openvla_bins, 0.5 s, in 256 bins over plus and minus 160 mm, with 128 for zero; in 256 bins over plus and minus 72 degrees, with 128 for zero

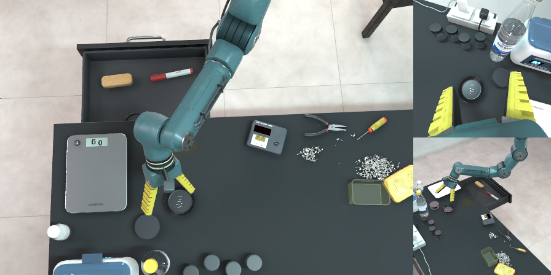R -95 162 1128, 10 77 63, -84 40 -37, 92. Base. Camera 1339, 0 -23 -97

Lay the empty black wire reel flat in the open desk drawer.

85 161 146 134 177 168 255 128 128 128
